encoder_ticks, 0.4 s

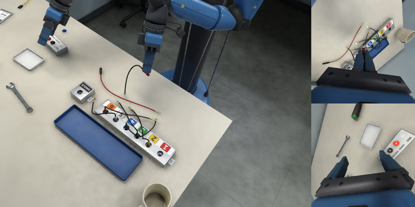R joints 22 -4 109 0 -69 -143, 503 -384 130, 54 -21 -82, -75 -56 -35, 94. L joints -39 0 117 -23 -101 -24, 434 36 180, 42 15 -89, 73 53 43, 8. Torso joints 750. Camera 905 326 779, -51 -26 -82, -56 83 9
2297,1999,3284,2050,1263,418,94,1600,2045,3377,1788,899,1773,8,750

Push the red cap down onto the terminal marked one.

2296,1999,3283,2049,1263,418,94,1813,1979,3375,1873,1097,1799,0,750
